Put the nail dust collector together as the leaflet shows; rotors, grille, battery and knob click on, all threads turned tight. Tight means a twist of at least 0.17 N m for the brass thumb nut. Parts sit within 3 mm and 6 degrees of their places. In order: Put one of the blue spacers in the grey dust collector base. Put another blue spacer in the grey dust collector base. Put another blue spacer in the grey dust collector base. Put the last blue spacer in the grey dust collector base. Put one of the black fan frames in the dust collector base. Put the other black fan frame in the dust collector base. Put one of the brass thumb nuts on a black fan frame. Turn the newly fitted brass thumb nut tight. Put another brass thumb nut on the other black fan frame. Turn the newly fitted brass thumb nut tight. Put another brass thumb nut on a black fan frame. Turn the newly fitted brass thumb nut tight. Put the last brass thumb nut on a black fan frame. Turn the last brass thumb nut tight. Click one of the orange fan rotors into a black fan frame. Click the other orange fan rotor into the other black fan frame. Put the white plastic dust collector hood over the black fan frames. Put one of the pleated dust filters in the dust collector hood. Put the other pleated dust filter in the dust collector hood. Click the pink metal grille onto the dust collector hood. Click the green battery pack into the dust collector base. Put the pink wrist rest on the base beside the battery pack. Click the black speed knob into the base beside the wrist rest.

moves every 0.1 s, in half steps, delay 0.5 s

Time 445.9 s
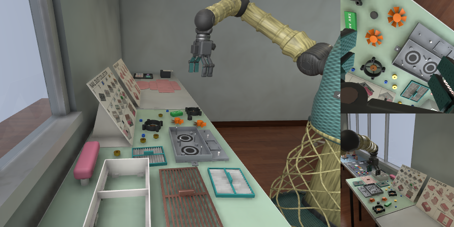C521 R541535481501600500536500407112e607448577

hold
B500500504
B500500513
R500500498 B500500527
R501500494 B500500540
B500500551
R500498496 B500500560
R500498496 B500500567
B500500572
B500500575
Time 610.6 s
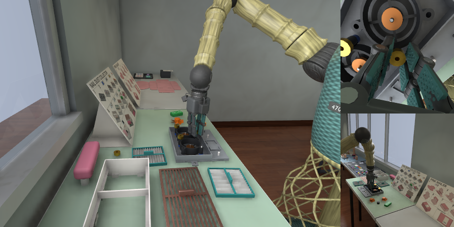C521 R535587439501600500594499534021e573446516

R502498498502610500500
R504498499500608500500
R504498499500608500500e506458420
R504498499502610500500
R504498499502610498500e507466414
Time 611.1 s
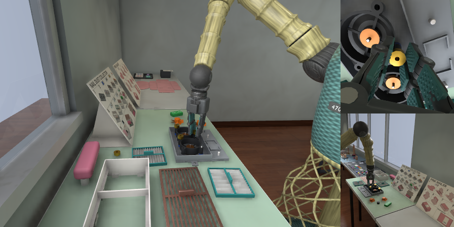C521 R535587439501600500572499430021e573434501

R504498497500608498500
R504498499500610500500
R504498497502610500500e508480418
R504498497502608498500
R504498497500608498500
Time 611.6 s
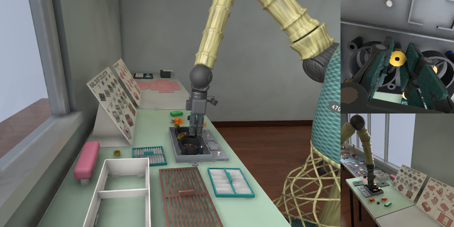C521 R535587439501600500477500403021e574423479

R504498497500608500500
R504498497502584500500
R504498497500542498500
hold
hold
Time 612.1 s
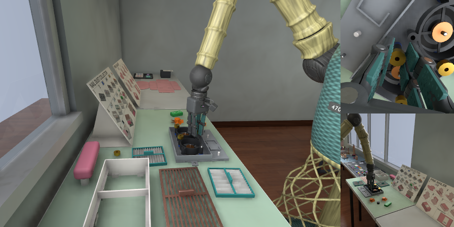C521 R535587439501600500408501460021e576419463

R504498497500496500510
R504498497500486500507
R504498497500448498500e495502538
R502500500500410498500
R500500502498394498500
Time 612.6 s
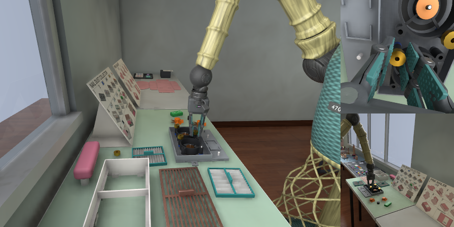C521 R535588439501600500400501508021e577417451

R500500500498392500500
R500498500500392500500e493516576
R500500500500392500500
R498500500500392500500
R500500500500392500500e491532588
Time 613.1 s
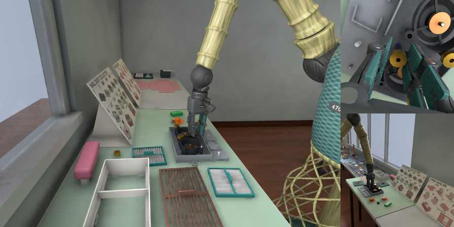C521 R535587439501600500412501453028e576418462

R500500498500392500500
R500500500500392500500e493542588
R500500500500392500500
R500500500500392500500e497546576
R500500500500392500500
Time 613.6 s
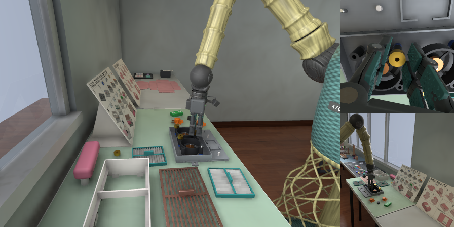C521 R535587439501600501495501400028e574424483

R500500500500392498500e496544562
R502500498500392498500
R500500498500392500500e498540548
R500500500500394500500
R500500500500394500500e499534540
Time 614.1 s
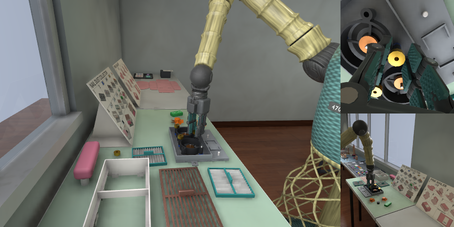C521 R535587439501600500583500444028e573436504

R500500498500394500500
R500500498500396500500e498532532
R500498498500398500500
R502500500500396498500e501528526
R500500500500396500500
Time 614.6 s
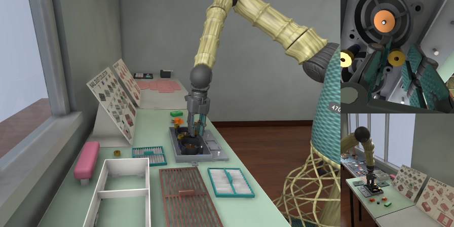C521 R535587439501600501591499541028e573446517

R500500500500396500500e501526522
R502500498500396500500
R500500500500398498500e500524520
R498500500500420500500
R500500500500462500500
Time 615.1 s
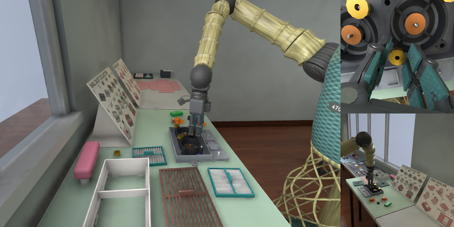C521 R535587439501600501516499599028e573454524

R502500498500490500500
hold
hold
R500500500500504500490
R500498500500514500500e501490494
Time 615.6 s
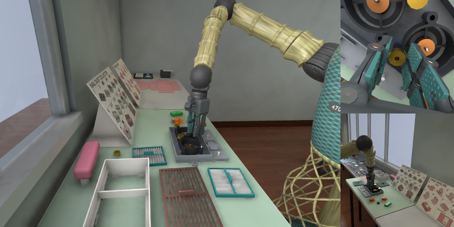C521 R535587439501600501444500583028e573458528

R500498498500548500500e500458466
R502498498500584500500
R502498498500600500500
R502498498500602500496
R502498498500604500500e500468468
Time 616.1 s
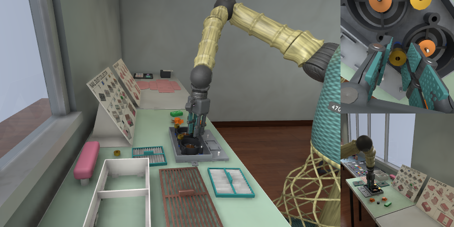C521 R535587439501600500447500585022e573458527

R502498498500604500500
R502498498500606500500e500466464
R502498498500608500500
R502498498500608500500e502462454
R502498498502610500500
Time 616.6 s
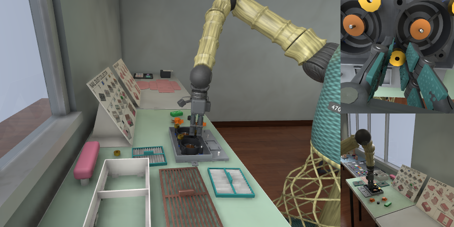C521 R535588439501600500533500594021e573447518

R502498500502610500500e505458442
R502498500500610500500
R504498500500610500500
R502498498502608500500e504456420
R504498499502608498500
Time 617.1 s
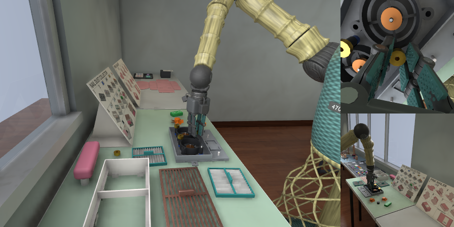C521 R535588439501600500598499522021e573437505

R504496500502610498500
R504496500502610498500
R504496499502610498500
R504496499502608500500e510476419
R504496499502608500500
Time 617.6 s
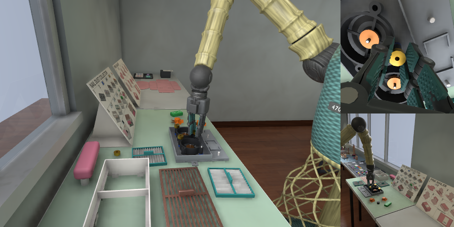C521 R535588439501600500569499427021e574426487

R504496497500608498500
R504496497500610498500
R504496497502610498500
R504496497502610498500
R504496497500608500500
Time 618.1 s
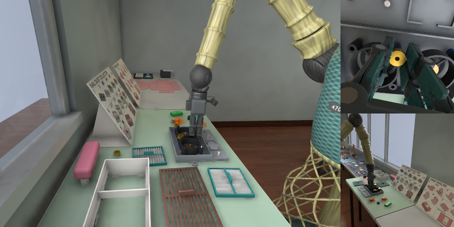C521 R535588439500600500473500404021e575419465

R504496497500608500500e509496445
R504496497500576500500
R504496497500532500500
hold
hold
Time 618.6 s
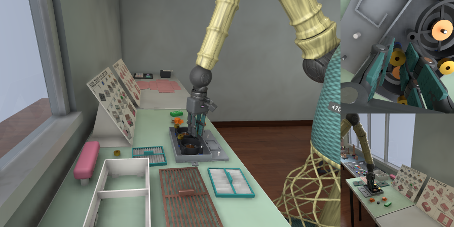C521 R535588439501600500404501473021e577417447

R504496497500496498510
R504496497500486498507
R504496497500448500500
R502498498500412500500
R500502500500394500500e492504564
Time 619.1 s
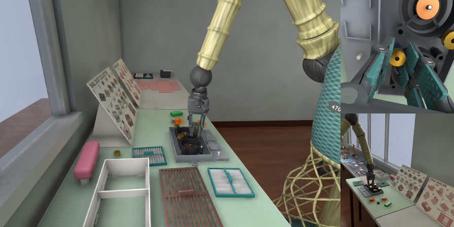C521 R535588439500600500400500508021e577417442

R500502502500390498500
R500500500498390498500
R500498500498392500500
R500498500500392500500
R500500500500392500500
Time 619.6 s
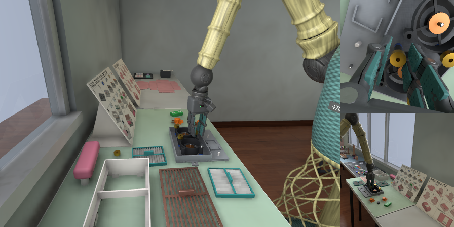C521 R535587439501600501412501453028e577417450

R500500498500392500500e490520577
R500500500500392500500
R500500500500392500500
R500500500500392500500e493536588
R500500498500392500500
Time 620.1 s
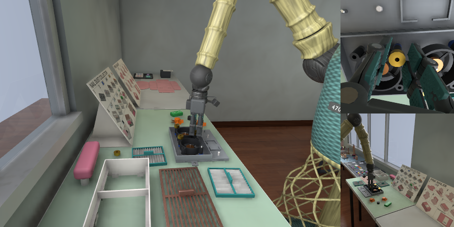C521 R535587439501600500495500400028e575420468

R500500500500392500500
R500500498500392500500e494546580
R500500500500392500500
R500500500500392498500
R502500498500392498500e497540558
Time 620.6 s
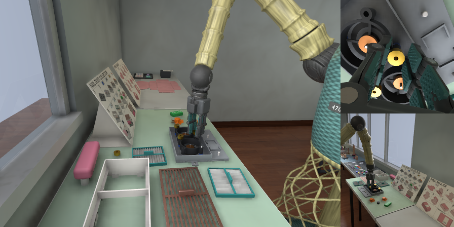C521 R535587439501600501583500445028e574428491

R500500500500392500500
R500500502500392500500e500538548
R500500498500392500500
R500500498500394500500e500534536
R500500498500396498500
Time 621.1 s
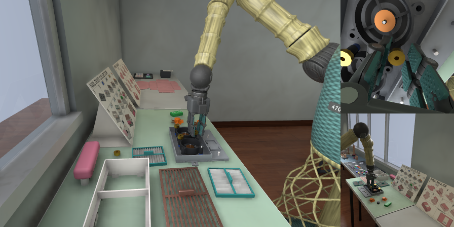C521 R535587439501600501590499543028e573440509

R500498500500398498500e500530530
R500500500500396500500
R502500500498398500500e501526526
R502500498500428500500
R500500498500468500500
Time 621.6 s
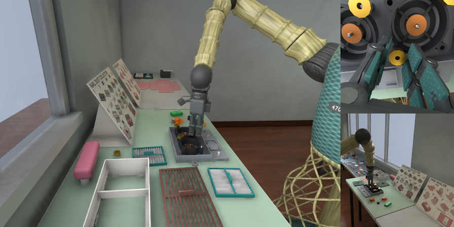C521 R535587439501600501512499599028e573449520

hold
R500498500
hold
hold
R500500498500504500490
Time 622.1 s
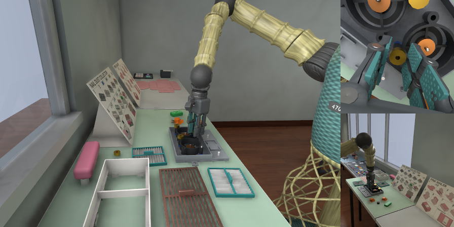C521 R535587439501600501444500583028e573454524

R500500498500514500500
R500500500500548500500e501492492
R502500498500584500500
R502500498500600500500e500478480
R502500498500602500496
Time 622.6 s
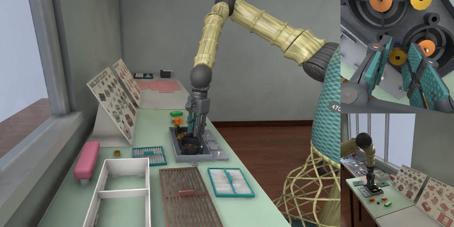C521 R535587439501600500444500583028e573454525

R502500498500604500500e499472472
R502500498500604500500
R502500498500604500500e500470466
R502500498500606500500
R502500498500606500500e501464458
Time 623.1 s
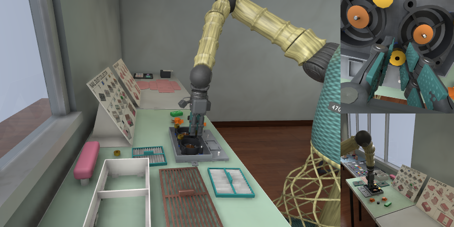C521 R535587439501600500514500599021e573449520

R502500498500606500500
R502500498500608500500e503460446
R502500498500610500500
R502498498500610500500e504458432
R502498498502610500500
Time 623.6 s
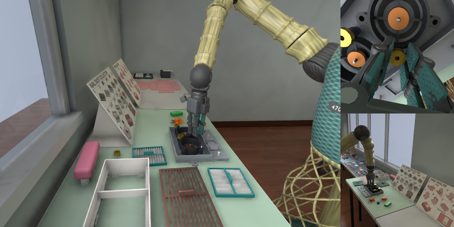C521 R535587439501600500590499543021e573440510

R502498498502610498500
R504498499500608498500e506462418
R504498499502608500500e506466418
R504498499502608500500
R504498497500610500500
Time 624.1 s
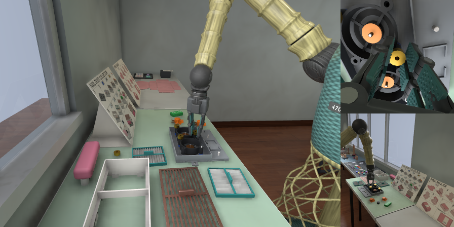C521 R535587439501600500583499445021e574429493

R504498499500610498500
R504498497502610498500
R504498497502608498500
R504498497502610500500e508490433
R504498497502610500500
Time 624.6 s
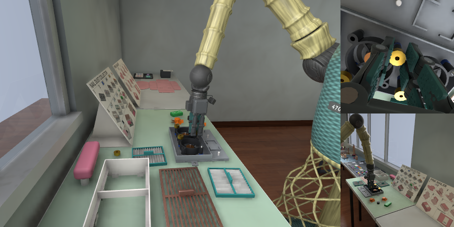C521 R535587439501600500496500400021e575421471

R504498497500608498500
R504498497500608498500
R504498497500580500500
R504498497500536500500
hold
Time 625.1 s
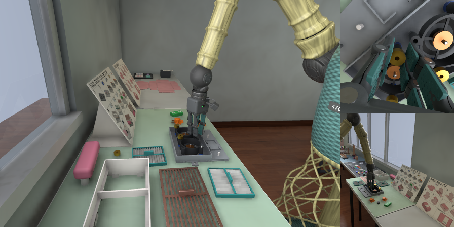C521 R535587439500600500417501444021e576418456

hold
R504498497500496500510
R504498497500486500507
R504498499500448498500
R502498500500410498500
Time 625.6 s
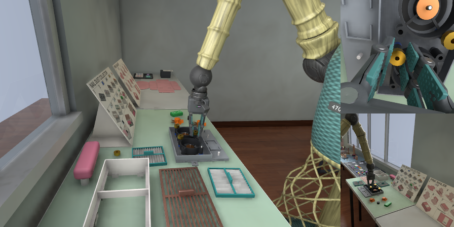C521 R535588439501600500400501508021e577417444

R500500500500394500500e492504562
R500500500498390500500
R500500500498390500500
R500500500500392500500
R500500500500392500500
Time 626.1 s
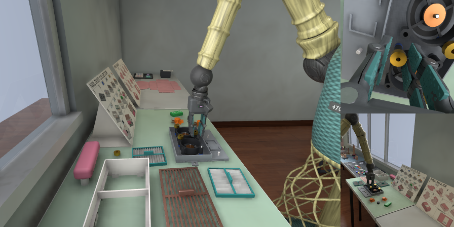C521 R535587439501600501404501472028e577417448

R500498498500392500500e492518578
R500500500500392500500
R500500502500392500500
R500500500500392500500e493534588
R500500498500390500500
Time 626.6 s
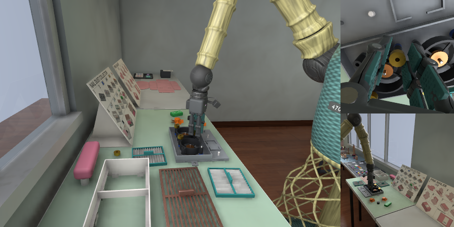C521 R535587439501600500476501403028e575419467

R498500500500390500500
R498500498500392500500e494544580
R502500500500392498500
R502500502500392500500
R500500500500392500500e497542560
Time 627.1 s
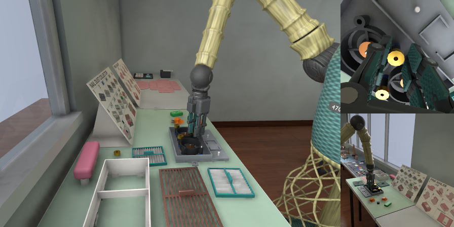C521 R535587439501600501571500430028e574427490

R500500498500390500500
R500500500500392500500e498540548
R500500500500396500500
R500500498500396498500e499532538
R500500498500396498500
